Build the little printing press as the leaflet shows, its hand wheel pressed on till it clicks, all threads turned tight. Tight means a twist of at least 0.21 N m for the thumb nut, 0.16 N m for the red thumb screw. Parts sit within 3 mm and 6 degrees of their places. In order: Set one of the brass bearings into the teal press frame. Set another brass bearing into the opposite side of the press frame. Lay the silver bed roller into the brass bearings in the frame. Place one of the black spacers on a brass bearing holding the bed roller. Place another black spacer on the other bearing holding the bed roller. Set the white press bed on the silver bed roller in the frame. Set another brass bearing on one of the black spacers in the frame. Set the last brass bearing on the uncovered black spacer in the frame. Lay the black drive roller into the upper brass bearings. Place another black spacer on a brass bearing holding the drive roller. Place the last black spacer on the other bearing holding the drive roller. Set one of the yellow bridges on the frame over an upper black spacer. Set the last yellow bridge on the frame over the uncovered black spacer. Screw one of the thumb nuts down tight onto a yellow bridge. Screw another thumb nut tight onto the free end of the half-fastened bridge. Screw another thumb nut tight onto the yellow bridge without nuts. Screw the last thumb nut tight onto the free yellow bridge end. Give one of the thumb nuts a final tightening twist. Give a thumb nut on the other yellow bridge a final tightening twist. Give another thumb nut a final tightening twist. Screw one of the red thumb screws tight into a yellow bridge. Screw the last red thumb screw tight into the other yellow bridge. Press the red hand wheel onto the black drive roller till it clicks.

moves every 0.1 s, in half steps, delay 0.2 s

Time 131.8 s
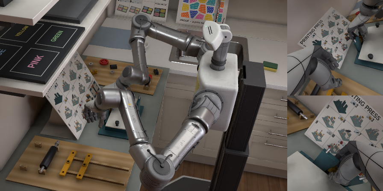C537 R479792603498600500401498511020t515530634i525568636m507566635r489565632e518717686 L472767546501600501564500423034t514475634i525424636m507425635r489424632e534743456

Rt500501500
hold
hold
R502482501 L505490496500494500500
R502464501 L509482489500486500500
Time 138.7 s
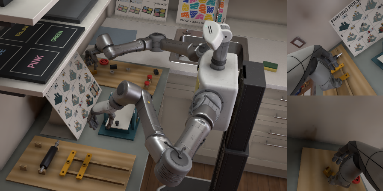C537 R448795703500600500434500575043t514521634i525580636m507581635r489581632e545761723 L479759533500600500598500480034t514475634i525424636m507425635r489424632e545729451

R503536502
R502524501
R503514499
R503506499
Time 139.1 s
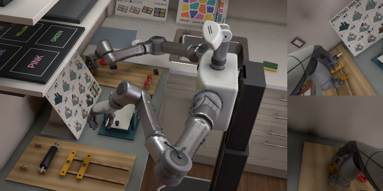C537 R448805704500600500434500575043t514521634i525580636m507581635r489581632e546766722 L479759533500600500598500480034t514475634i525424636m507425635r489424632e545729451

hold
Rt500502500i500497500m500498500r500497499
Rt501505500i500494500m500495500r500494499
Rm500495500
R502500501498500499500t501504500i500493499m500495500r500496500
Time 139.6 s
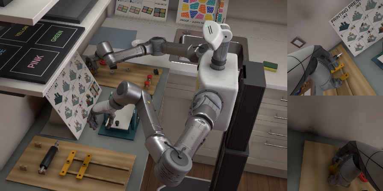C537 R448806703500600500434500575041t514522634i525580636m507580635r489579631e546767722 L479759533500600500598500480034t514475634i525424636m507425635r489424632e545729451

Rt500503500i500493499m500495500r500496500
Rt500503501i500494500m500495500r500496500
Rt500503500i500495500m500495500r500496500
Rt501504500i500495500m500495500r500496500
